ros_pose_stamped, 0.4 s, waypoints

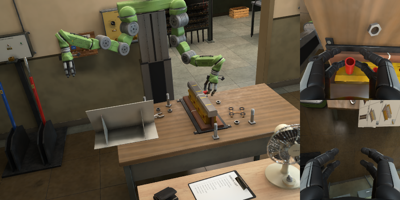R 405 -659 397, 21 0 -98, 98 1 21, 54, tips 18 -35 147, 18 35 147, -18 35 147, -18 -35 147. L 429 302 74, 0 -32 -95, 100 1 0, 44, tips 19 30 146, 18 -30 146, -18 -18 144, -18 19 145. Base. Camera 2231 -338 1099, -87 9 -48, 17 98 -12
right_pose: {position: {x: 0.4053, y: -0.6595, z: 0.3969}, orientation: {x: 0.701, y: 0.705, z: 0.073, w: 0.075}}
right_gripper: {position: 0.0543}
right_thumb: {thumb_x: 0.0185, thumb_y: -0.0349, thumb_z: 0.1466}
right_index: {index_x: 0.0184, index_y: 0.0354, index_z: 0.1466}
right_middle: {middle_x: -0.0184, middle_y: 0.0352, middle_z: 0.1471}
right_ring: {ring_x: -0.0184, ring_y: -0.0352, ring_z: 0.1470}
left_pose: {position: {x: 0.4288, y: 0.3022, z: 0.0739}, orientation: {x: 0.695, y: 0.701, z: -0.115, w: 0.113}}
left_gripper: {position: 0.0438}
left_thumb: {thumb_x: 0.0185, thumb_y: 0.0298, thumb_z: 0.1464}
left_index: {index_x: 0.0184, index_y: -0.0299, index_z: 0.1464}
left_middle: {middle_x: -0.0184, middle_y: -0.0182, middle_z: 0.1441}
left_ring: {ring_x: -0.0184, ring_y: 0.0192, ring_z: 0.1447}
base: {forward: 0.0000, left: 0.0000, turn_left: 0.000}

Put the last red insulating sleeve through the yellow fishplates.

right_pose: {position: {x: 0.4055, y: -0.6593, z: 0.3969}, orientation: {x: 0.701, y: 0.705, z: 0.073, w: 0.075}}
right_gripper: {position: 0.0542}
right_thumb: {thumb_x: 0.0185, thumb_y: -0.0351, thumb_z: 0.1466}
right_index: {index_x: 0.0184, index_y: 0.0353, index_z: 0.1465}
right_middle: {middle_x: -0.0184, middle_y: 0.0354, middle_z: 0.1471}
right_ring: {ring_x: -0.0184, ring_y: -0.0350, ring_z: 0.1465}
left_pose: {position: {x: 0.4291, y: 0.2945, z: 0.0654}, orientation: {x: 0.691, y: 0.692, z: -0.152, w: 0.147}}
left_gripper: {position: 0.0434}
left_thumb: {thumb_x: 0.0185, thumb_y: 0.0296, thumb_z: 0.1471}
left_index: {index_x: 0.0184, index_y: -0.0300, index_z: 0.1464}
left_middle: {middle_x: -0.0184, middle_y: -0.0012, middle_z: 0.1367}
left_ring: {ring_x: -0.0184, ring_y: 0.0002, ring_z: 0.1367}
